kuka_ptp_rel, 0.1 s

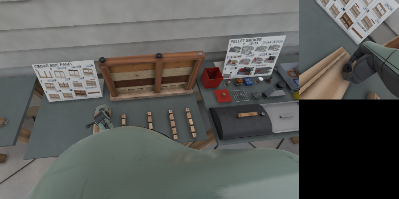R joints -13 7 72 -13 -44 22, 606 107 708, 0 1 -100, 100 -4 0, 14, tips 20 32 148, 21 79 150, 8 52 82, -13 48 74. Torso joints 725. Base. Head -24 60. Camera 91 -27 1688, 46 -20 -87, -40 -92 0

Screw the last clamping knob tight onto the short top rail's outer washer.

PTP_REL {A1 0.11, A2 -0.61, A3 2.70, A4 0.53, A5 -2.00, A6 -0.77}
GRIP(0.5)
SET_middle({middle_x 0.0, middle_y 0.0, middle_z -1.5})
SET_ring({ring_x 0.0, ring_y 1.0, ring_z -0.9})
